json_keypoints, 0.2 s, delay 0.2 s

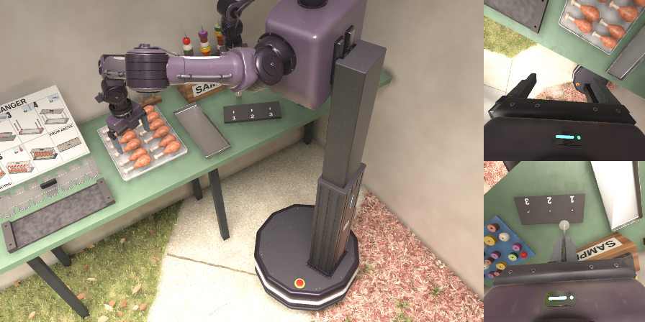R 451 -115 202, 0 -1 -100, 73 69 -1, 5. L 452 431 287, 0 0 -100, 0 -100 0, 110. Base. Camera -452 927 1245, 43 -49 -76, -80 -60 -7
{"right": {"points": [451.0, -114.3, 322.3, 441.6, -124.1, 202.4, 459.8, -106.8, 202.2]}, "left": {"points": [452.2, 431.3, 407.2, 451.9, 366.1, 287.3, 451.9, 496.1, 287.0]}, "base": [0.0, 0.0, 0.000]}

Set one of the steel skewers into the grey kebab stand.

{"right": {"points": [449.7, -73.4, 296.7, 443.6, -82.0, 176.7, 455.2, -65.7, 176.6]}, "left": {"points": [452.1, 431.0, 407.4, 451.8, 365.8, 287.6, 451.8, 495.8, 287.3]}, "base": [0.0, -0.1, 0.000]}
